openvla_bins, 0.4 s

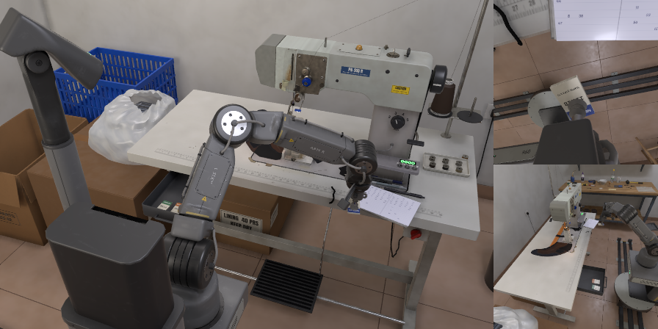R 310 125 1273, 6 72 69, 93 20 -29, 0. Base. Camera 1007, -1 -81 -58

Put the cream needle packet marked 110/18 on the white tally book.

128 128 128 128 128 128 0 128 112 128
